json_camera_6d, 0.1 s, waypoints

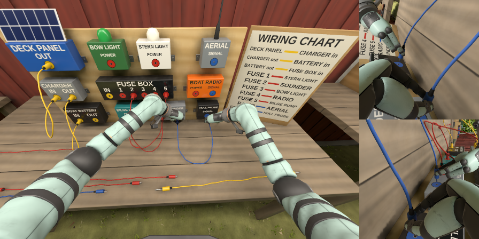R 154 7 683, -6 9 99, -100 6 -6, 2, tips 13 29 104, 13 50 106, 5 38 53. L -12 10 676, -1 34 94, -100 2 -2, 1, tips 13 -29 104, 13 -49 106, 6 -37 53. Base. Head 0 36. Camera 561, 0 -72 -70
{"right": {"position": [0.154, 0.007, 0.683], "rotation": [0.063, 0.995, -0.082, -0.996, 0.058, -0.064], "gripper": 0.002, "thumb": [0.013, 0.029, 0.104], "index": [0.013, 0.050, 0.106], "middle": [0.005, 0.038, 0.053]}, "left": {"position": [-0.012, 0.010, 0.676], "rotation": [0.027, 0.942, -0.336, -1.000, 0.021, -0.021], "gripper": 0.001, "thumb": [0.013, -0.029, 0.104], "index": [0.013, -0.049, 0.106], "middle": [0.006, -0.037, 0.053]}, "base": [0.000, 0.000, 0.000], "head": [-0.002, 0.631]}

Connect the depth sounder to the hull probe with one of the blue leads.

{"right": {"position": [0.153, -0.001, 0.690], "rotation": [0.064, 0.995, -0.082, -0.996, 0.058, -0.065], "gripper": 0.001, "thumb": [0.015, 0.037, 0.102], "index": [0.014, 0.044, 0.103], "middle": [0.005, 0.038, 0.053]}, "left": {"position": [-0.012, 0.002, 0.683], "rotation": [0.029, 0.939, -0.343, -0.999, 0.022, -0.024], "gripper": 0.000, "thumb": [0.014, -0.040, 0.101], "index": [0.015, -0.039, 0.102], "middle": [0.006, -0.037, 0.053]}, "base": [0.000, 0.000, 0.000], "head": [-0.005, 0.628]}
